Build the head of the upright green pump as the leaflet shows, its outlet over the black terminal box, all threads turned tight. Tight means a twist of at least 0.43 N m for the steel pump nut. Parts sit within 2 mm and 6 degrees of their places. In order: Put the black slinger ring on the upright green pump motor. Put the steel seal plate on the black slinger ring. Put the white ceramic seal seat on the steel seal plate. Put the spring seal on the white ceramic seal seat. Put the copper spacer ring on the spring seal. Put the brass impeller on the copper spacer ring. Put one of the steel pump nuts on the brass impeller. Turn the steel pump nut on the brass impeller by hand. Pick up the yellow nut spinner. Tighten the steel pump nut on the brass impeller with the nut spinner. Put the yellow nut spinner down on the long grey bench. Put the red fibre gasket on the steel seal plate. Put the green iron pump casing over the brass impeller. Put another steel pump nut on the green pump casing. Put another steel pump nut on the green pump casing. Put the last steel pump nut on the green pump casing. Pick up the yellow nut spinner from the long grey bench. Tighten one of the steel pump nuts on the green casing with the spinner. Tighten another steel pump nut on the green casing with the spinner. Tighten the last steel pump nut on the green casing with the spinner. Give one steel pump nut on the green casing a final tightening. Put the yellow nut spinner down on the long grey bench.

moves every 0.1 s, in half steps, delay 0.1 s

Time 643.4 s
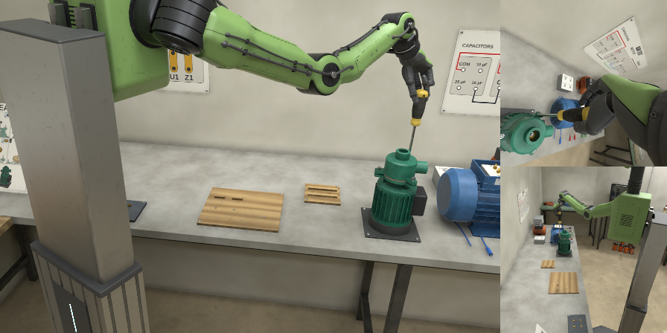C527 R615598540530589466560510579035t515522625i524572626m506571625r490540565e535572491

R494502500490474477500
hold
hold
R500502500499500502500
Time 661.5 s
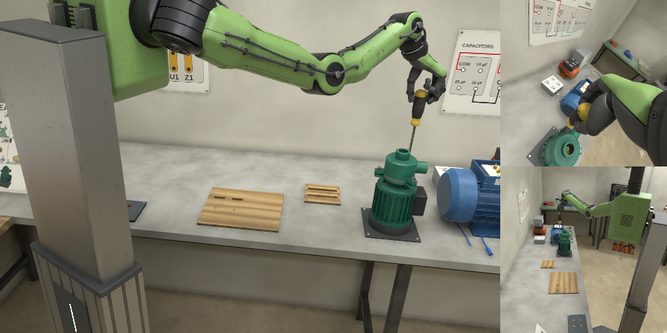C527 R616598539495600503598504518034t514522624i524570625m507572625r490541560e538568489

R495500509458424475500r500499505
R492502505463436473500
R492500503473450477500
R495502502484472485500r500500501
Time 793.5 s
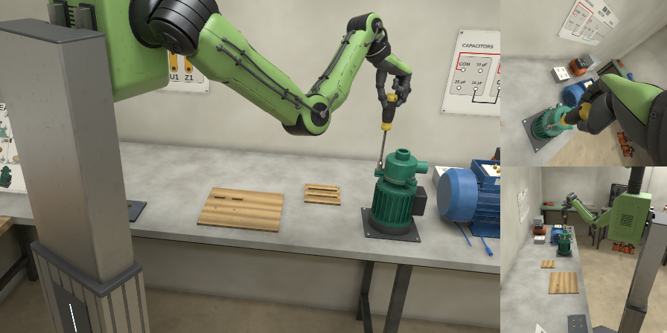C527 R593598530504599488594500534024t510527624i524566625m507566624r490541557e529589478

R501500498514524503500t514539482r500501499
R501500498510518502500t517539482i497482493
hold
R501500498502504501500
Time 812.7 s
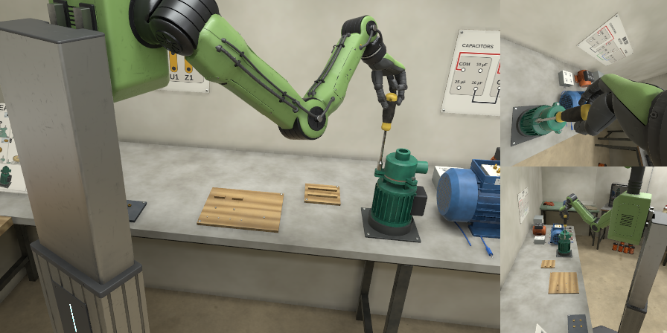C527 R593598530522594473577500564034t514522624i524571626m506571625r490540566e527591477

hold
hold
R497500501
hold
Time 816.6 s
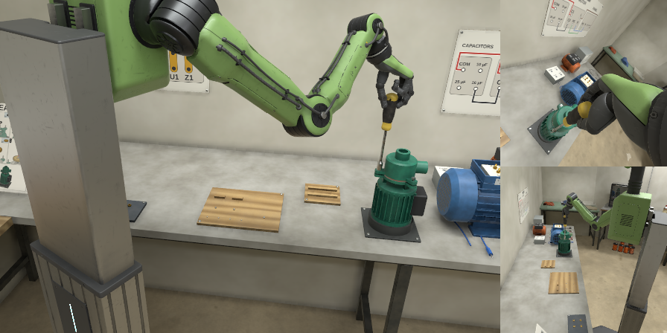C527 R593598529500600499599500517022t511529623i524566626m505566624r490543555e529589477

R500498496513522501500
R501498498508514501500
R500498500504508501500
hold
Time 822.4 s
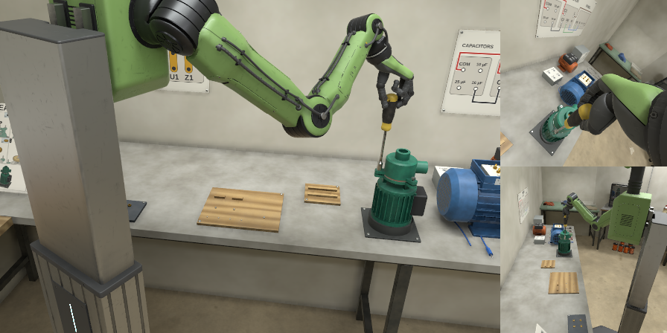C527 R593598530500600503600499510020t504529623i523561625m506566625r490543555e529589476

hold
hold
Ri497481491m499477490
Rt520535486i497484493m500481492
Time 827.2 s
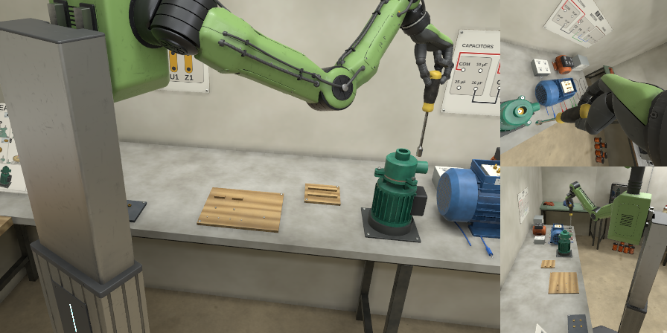C527 R612578514515594469589501545021t514527624i524564626m504563625r490543556e540573476

R505512504497498503500
R508518507496496505500
R511520511496496505500
R513526511495494507500
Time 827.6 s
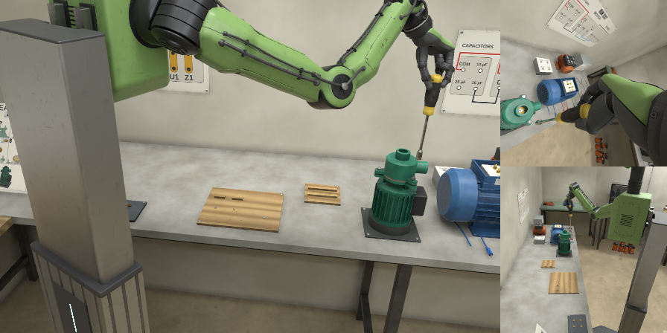C527 R614581515513594468588503547021t514528624i524564626m504563625r490543556e540572477

R515528512495494507500
R515528512495492507500
R515528512495492507500
R512528513495492507500
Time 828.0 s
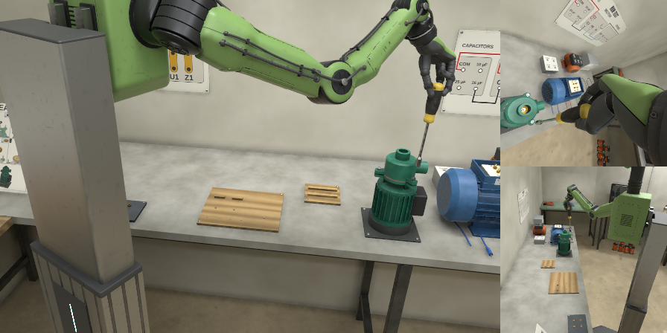C527 R617587517510593465585510551021t514528624i524564626m504563625r490543556e540570480

R510524512495492507500
R508522512496492505500
R505514508497494503500t503539482i497477490m502483492
R504510506499496502500
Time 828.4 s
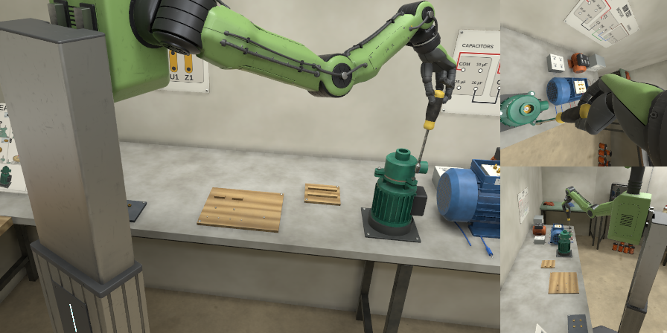C527 R619592520508593463582515555021t514527624i524564626m504563625r490543556e541568483

hold
hold
R498498499500500500500t509538482i494479491
hold
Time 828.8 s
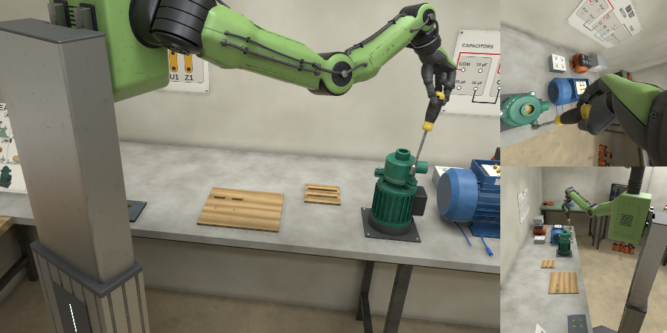C527 R619593520508593463581516556021t508528623i526562625m508565625r490543556e541567484

Rt512538483
R501500503
R503500503500498500500
R504502506500496500500t510540482i498479492
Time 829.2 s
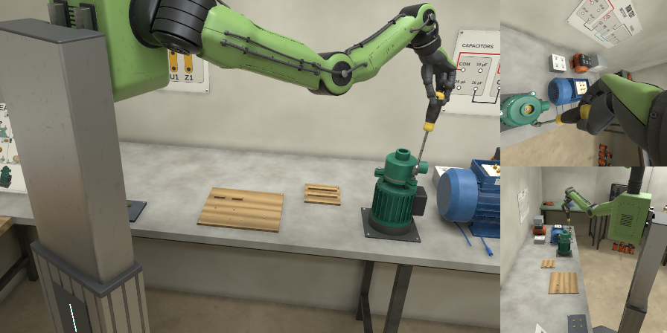C527 R620593520508593463581516556022t511527624i523563625m508564625r490543556e541567484

R503504508500496500500
R505506510500496500500
R506506511500494500500t509540481i495478490
R507506509500494500500
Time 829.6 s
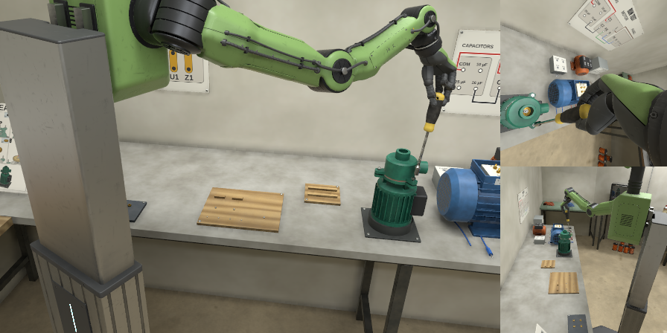C527 R621594522509593463579516559022t513527624i525563625m508564625r490543556e541565485

R507504509500496500500
R504502506500496500500i499478491m498483493
R502502505
hold
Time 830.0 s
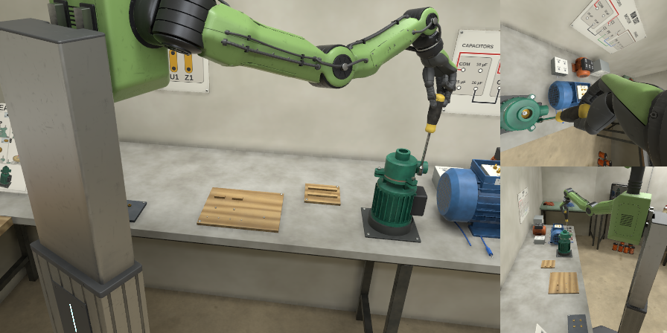C527 R622595523510592463577516561022t516527624i524564625m507563625r490543556e541563487

hold
hold
hold
hold
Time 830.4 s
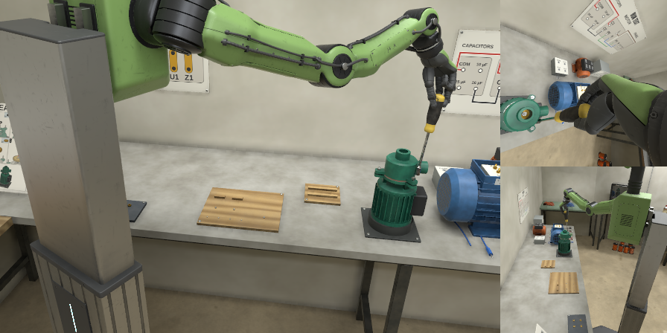C527 R622595524510593463577516561022t516527624i525564625m507563625r490543556e541563487

hold
R499496497t504534486i495480493m499487495
R499494497t503530489i496483494m499490496
R498494495500502500500t503526491i497484495m499491497
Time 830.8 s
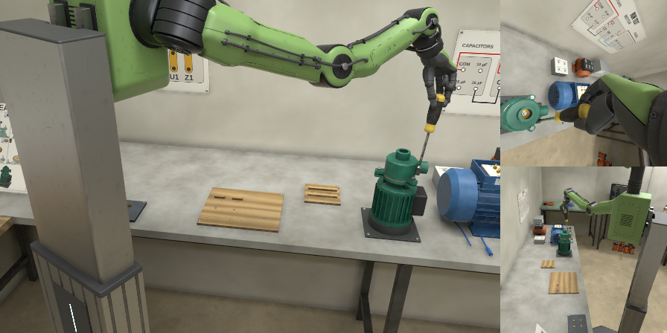C527 R622595523510592463577516561022t516527624i524565625m507563625r490543556e541563487

R496492494500504500500t502524492i498485495m499492497
R495492492t502522493i497486495m500493497
R495494492500504500500t501520494i497486496
R494498493500504500500i498487496m500494497
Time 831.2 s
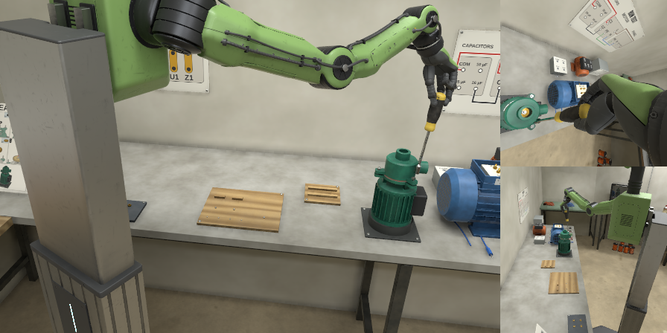C527 R622594522509592463579516560023t516526624i523565626m506564625r490543556e541564486

R494498493500504500500t501519494i499488496
R492498493500504500500t501519495m500494498
R492498493t501518495
R493500495499502502500m500494498
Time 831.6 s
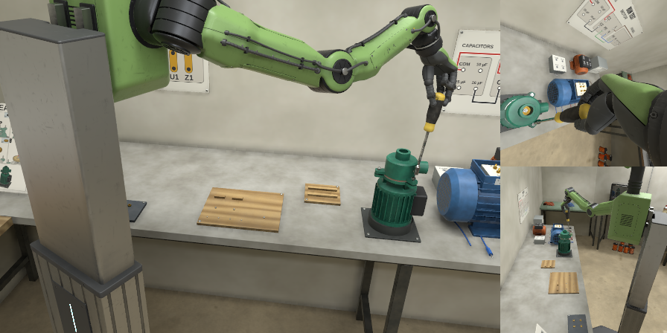C527 R620594521508593463580516557023t515526624i524565625m507564625r490543556e541566485

R495498496500502500500
R497498497500502500500
hold
hold
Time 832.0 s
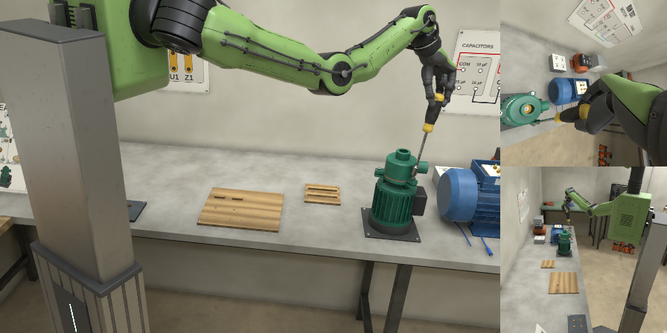C527 R620594520507592463581516556023t515526624i524564625m507564625r490543556e541567484

hold
R499500502
hold
R499502502
R502502501
R502502501
R499500502
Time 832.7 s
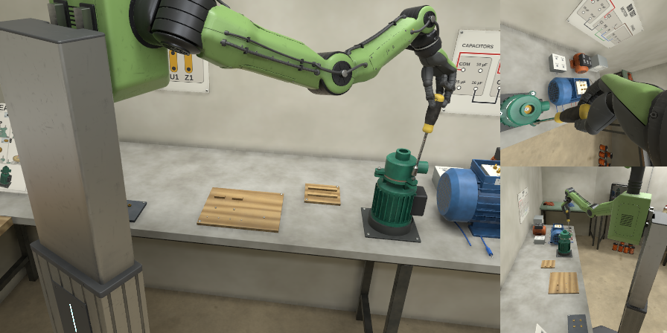C527 R620594520507593463581516556023t515526624i524564625m507564625r490543556e541566484

R499500502
hold
hold
hold
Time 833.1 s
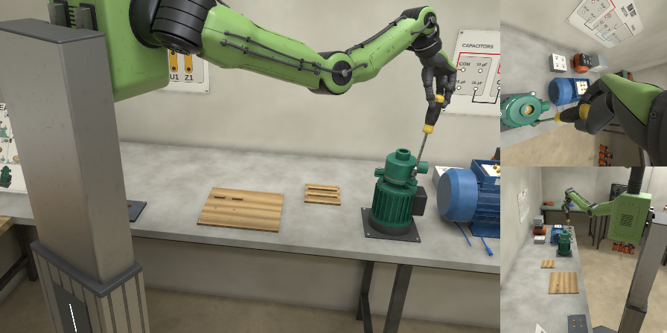C527 R620595520507593463581516556023t515526624i524564625m507564625r490543556e541566484

Rt502518495i498489497
hold
R500500500
R501502498
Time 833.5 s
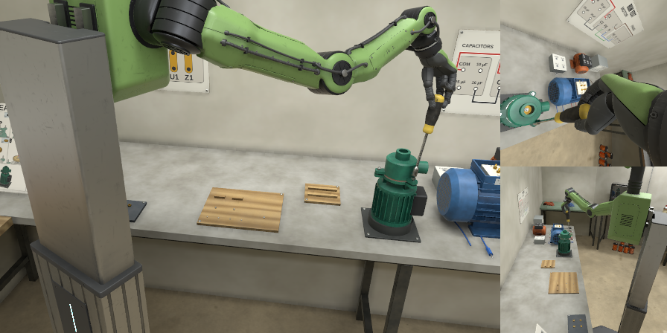C527 R620595520507593463581516556023t515526624i524565626m507564625r490543556e541566484

hold
R501502498
R500502500
R500504500
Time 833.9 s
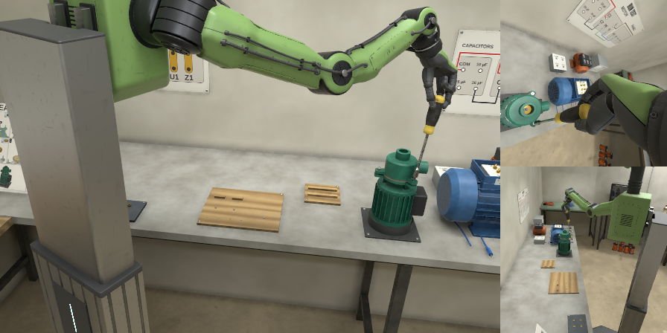C527 R621595520507593463581516556023t515526624i524565626m507564625r490543556e541566484

hold
R500504500
hold
R498504499
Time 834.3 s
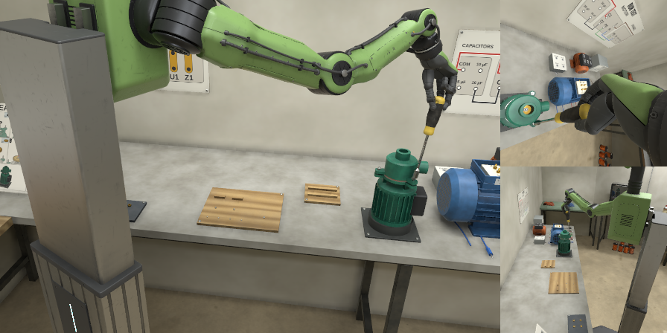C527 R621596520508593463581516556023t515526624i524565626m507564625r490543556e541566484

hold
hold
hold
R501504498503508503500
R503504497507516505500
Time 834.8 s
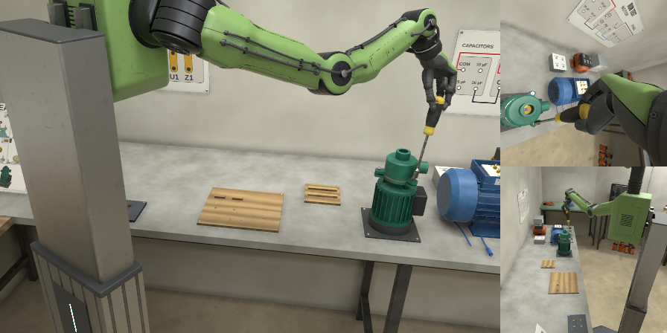C527 R621596520508593463581516556023t515526624i524565626m507564625r490543556e541567484

R504504495510520508500
R504504495510522508500
R505502493510524506500
R505502493512526507500
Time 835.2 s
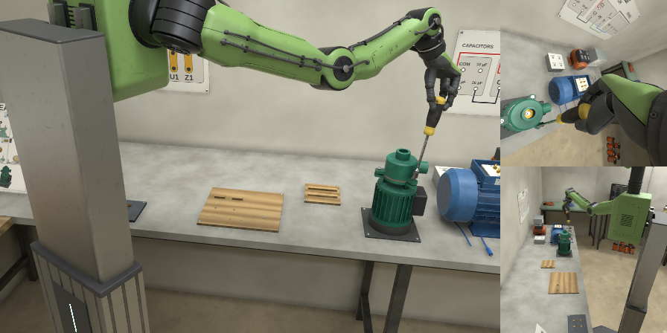C527 R621596520499595468587516547023t514526624i524565626m507564625r490543556e542564485

R503504493512530507500
R503504493515534506500
R503502493516536504500
R504502495516536504500
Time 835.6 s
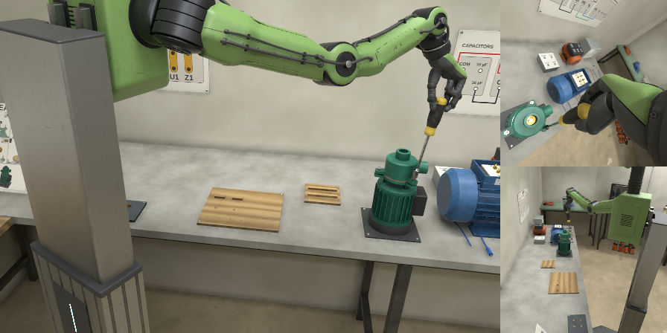C527 R621596518490597478594517529023t514526624i524565626m507564625r490543556e543561484

R504502495514534503500
R502502494514534503500
R502502494513534501500t504517495m500495499
R502502494513532501500
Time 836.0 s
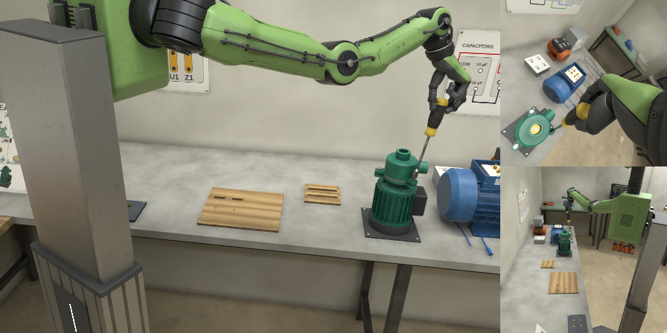C527 R622596517484598492598517506023t514526624i524565626m507564625r490543556e543561483

R502502494513530501500
R501502496511528500500
R501500498507518498500
hold
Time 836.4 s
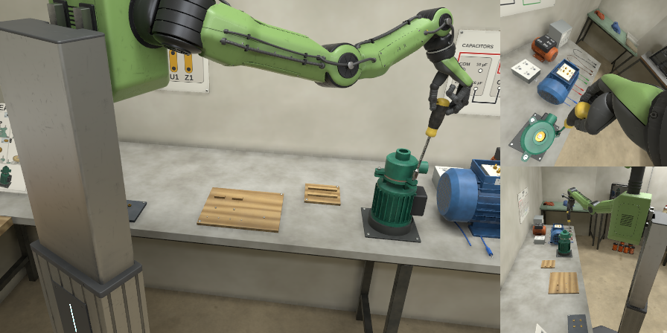C527 R622596516483598504598517486023t515527624i524565626m507564625r490543556e543562481

hold
R497500503503506499500
R493500502504512495500
R490500498507518492500
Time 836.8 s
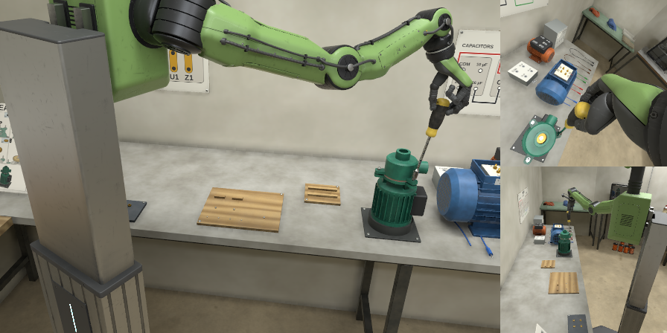C527 R622596516484599507597517482023t515527624i524565626m507564625r490543556e543563481

R487502495508522490500
R485502494511524489500
R481502495511522487500
R482504495509518486500
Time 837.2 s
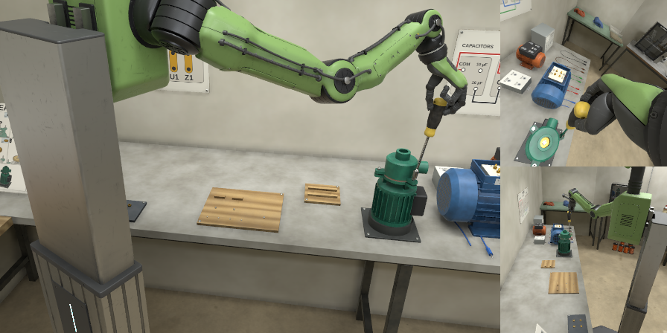C527 R620596515493599514594511469023t515527624i524565626m507564625r490543556e541570477

R484504496509514488500
R488504498507510492500
R492506499504506495500
hold
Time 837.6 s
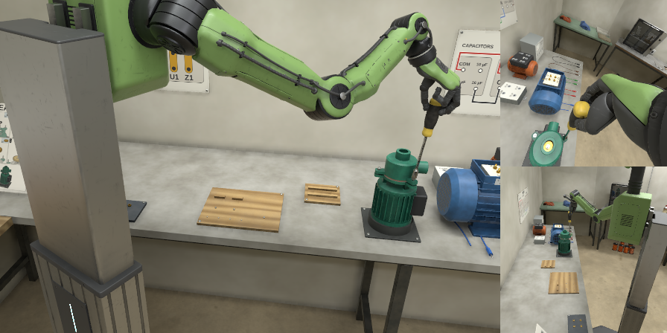C527 R616596514504598520591505459023t515527624i524565626m507564625r490543556e539578471

hold
R500506504
hold
hold
R497506501503504497500
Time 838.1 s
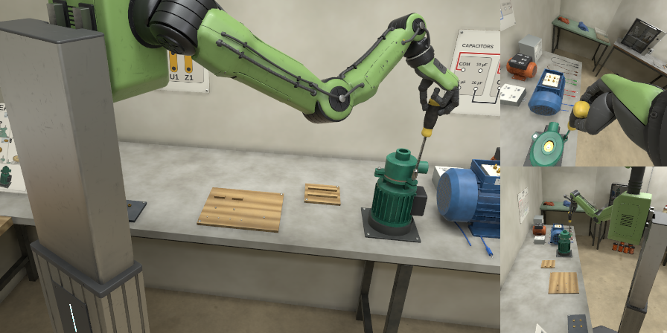C527 R616596514504598521591505458023t515527624i524565626m507564625r490543556e539578471

R496506500506506496500
R492506499509510493500
R488506498511512489500
R486508497513512488500
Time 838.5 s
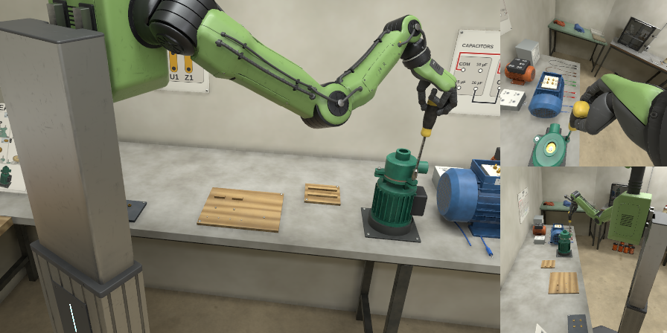C527 R615596514510596525589503454023t515527624i524565626m507564625r490543556e538580469

R488508498512512490500
R490508498510508491500
R494508500507504494500
R497506501503502497500
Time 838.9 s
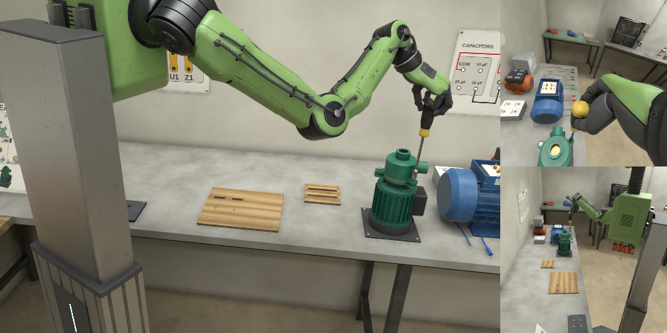C527 R613596513519593531585500448023t516527624i524565626m507564625r490543556e536585464

R501506503
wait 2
Rt501515496m500495499
R501506503497498503500t501513497i498490497m500496499
R503506503492494505500t501512497m500497499
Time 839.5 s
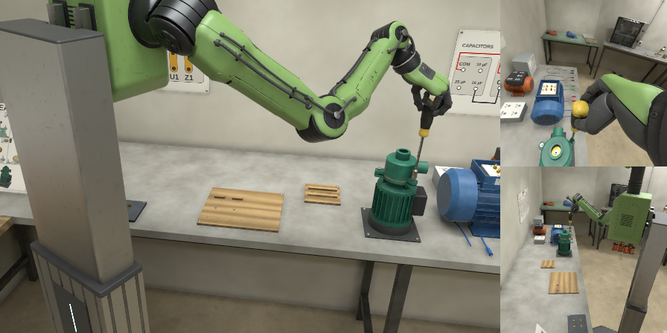C527 R612596513520593531585500447023t515527624i524565626m507564625r490543556e535585463

R503504503489488506500t501511498i498491497
R505504504486486508500t501510498
R505504504486484508500i499492498m500498500
R503502503486484508500t500509498
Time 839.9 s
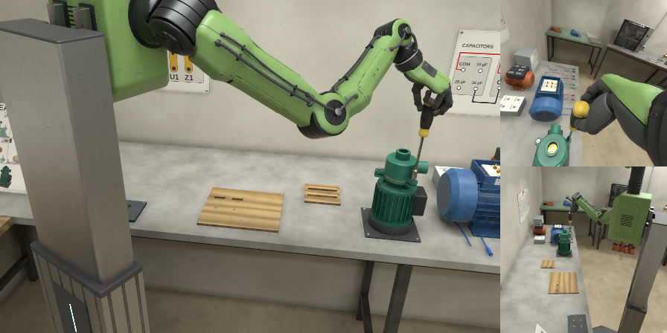C527 R613596513514596526588500453023t515526624i523565626m507564625r490543556e536584465

R503502503485482507500
R503502503485482505500
R503502503485482505500
R503502503487482506500
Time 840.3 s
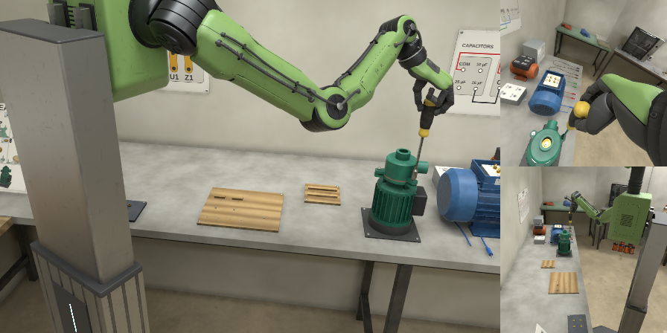C527 R613596513507598518593500464024t515526624i524565626m507565626r490543556e537581468

R503498503488482504500
R501496503489482502500
R499496502487482501500
R499496502487480501500
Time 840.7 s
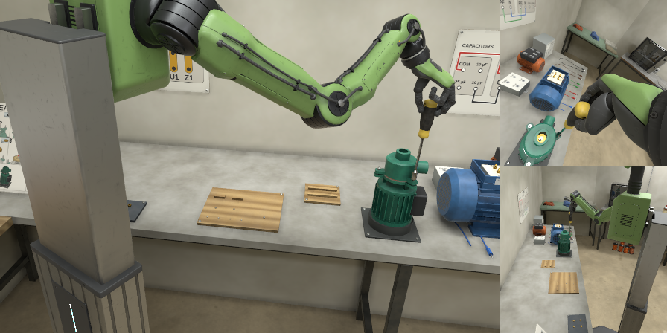C527 R613596513502600509597500476024t514526624i524565626m507565626r490543556e538580470

R499498502489480502500
R501498503489482502500
R499498502489482502500t502508499
R499498504487480501500
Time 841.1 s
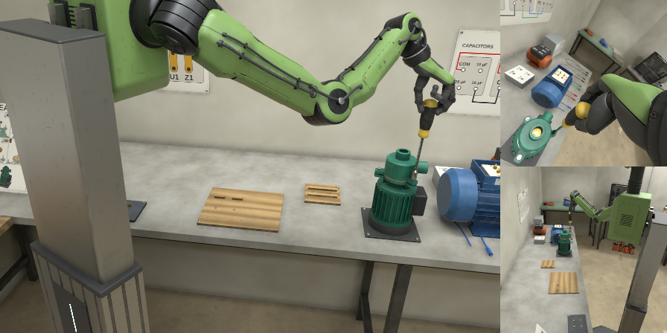C527 R613596514501600500599500490024t514526624i524565626m507565626r490543556e538579471

R499498504487480499500
R499500502489482500500
R499500502489482500500
R499500502487480499500
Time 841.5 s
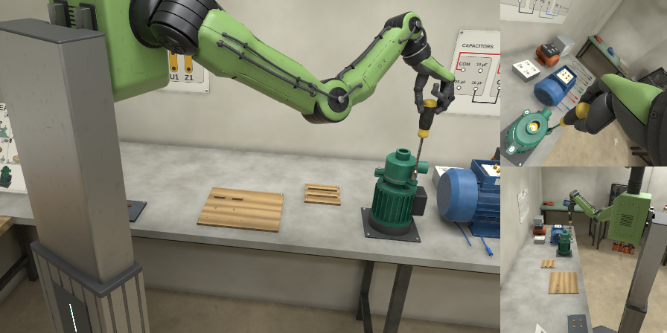C527 R613596514501600492600500504024t515526625i524565626m507564626r490543556e538579472

R499500502487480499500
R497500501488482498500
R497500503488482498500
R497500503488480498500
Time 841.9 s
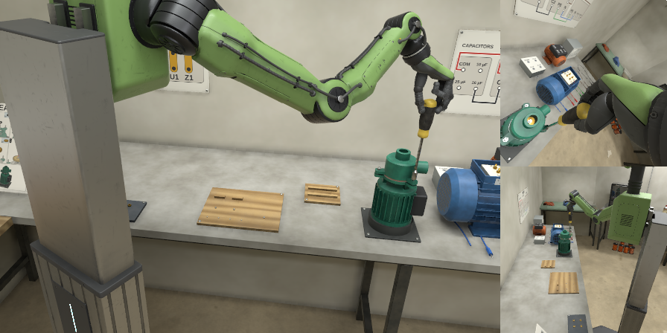C527 R613596514503599483598500518024t515525625i524565626m507564626r490543556e538579473

R499500504488480498500
R499500502488482498500
R497500501489482496500
R497500501489482496500
